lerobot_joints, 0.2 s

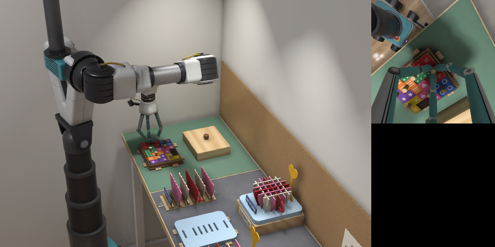R joints 87 12 -117 100 -99 64 -94, 365 58 46, 0 0 -100, 100 9 0, 8, tips 0 -10 199, 9 5 199, -9 5 199. Torso joints 472. Base. Camera -688 -1647 1375, 50 69 -53, 81 -59 0
{"j1.pos": 86.6, "j2.pos": 12.1, "j3.pos": -117.0, "j4.pos": 100.1, "j5.pos": -99.3, "j6.pos": 63.7, "j7.pos": -94.2, "grip.pos": 5, "thumb_x.pos": 0.0, "thumb_y.pos": -10.4, "thumb_z.pos": 198.8, "index_x.pos": 9.2, "index_y.pos": 5.3, "index_z.pos": 198.7, "middle_x.pos": -8.5, "middle_y.pos": 5.3, "middle_z.pos": 199.0, "t1.pos": 472.1, "forward.pos": 0.0, "left.pos": 0.0, "turn_left.pos": 0.0}

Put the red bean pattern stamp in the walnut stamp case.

{"j1.pos": 85.9, "j2.pos": 12.0, "j3.pos": -117.3, "j4.pos": 99.5, "j5.pos": -99.9, "j6.pos": 63.3, "j7.pos": -94.2, "grip.pos": 0, "thumb_x.pos": 0.0, "thumb_y.pos": -2.2, "thumb_z.pos": 196.3, "index_x.pos": -3.0, "index_y.pos": -2.2, "index_z.pos": 194.0, "middle_x.pos": 4.3, "middle_y.pos": -1.0, "middle_z.pos": 194.0, "t1.pos": 472.1, "forward.pos": 0.0, "left.pos": 0.1, "turn_left.pos": 0.0}
